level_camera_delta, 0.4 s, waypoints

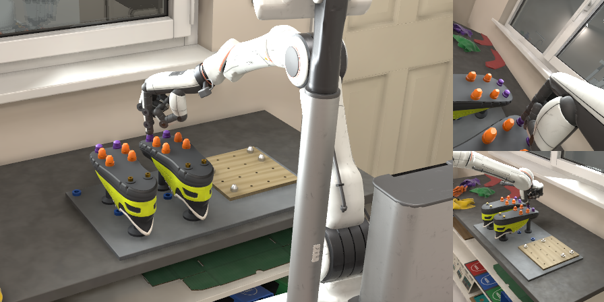R -162 796 1759, -29 95 9, -90 -30 31, 0, tips 30 63 114, 24 68 177, 9 62 106, -14 57 94, -31 55 85. Base. Camera 981, 2 44 90, 100 -4 0

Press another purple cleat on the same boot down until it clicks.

R502532499500500500500t501500500i500499500m500500500r500500500l500500500 B500500500
